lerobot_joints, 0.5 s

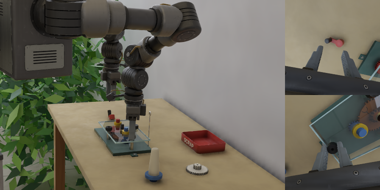R joints 90 8 -127 110 -55 -12 -137, 405 -100 69, 0 0 -100, 56 83 0, 22. L joints 87 33 -112 91 -66 -3 -43, 535 272 100, 0 -1 -100, -18 -98 1, 44. Torso joints 843. Base. Camera -437 -1348 627, 56 79 -26, 82 -56 5
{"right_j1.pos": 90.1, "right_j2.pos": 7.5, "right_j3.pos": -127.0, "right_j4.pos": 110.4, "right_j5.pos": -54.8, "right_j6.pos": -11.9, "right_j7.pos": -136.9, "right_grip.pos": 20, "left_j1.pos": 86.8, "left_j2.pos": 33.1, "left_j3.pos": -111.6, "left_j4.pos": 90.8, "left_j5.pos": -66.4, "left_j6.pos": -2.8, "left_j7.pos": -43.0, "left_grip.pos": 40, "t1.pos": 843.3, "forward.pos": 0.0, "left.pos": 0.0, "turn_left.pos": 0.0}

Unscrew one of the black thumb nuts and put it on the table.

{"right_j1.pos": 92.1, "right_j2.pos": 6.8, "right_j3.pos": -129.0, "right_j4.pos": 111.2, "right_j5.pos": -52.5, "right_j6.pos": -11.0, "right_j7.pos": -162.9, "right_grip.pos": 0, "left_j1.pos": 86.8, "left_j2.pos": 33.1, "left_j3.pos": -111.6, "left_j4.pos": 90.9, "left_j5.pos": -66.4, "left_j6.pos": -2.8, "left_j7.pos": -43.0, "left_grip.pos": 40, "t1.pos": 843.3, "forward.pos": -0.1, "left.pos": 0.0, "turn_left.pos": 0.0}
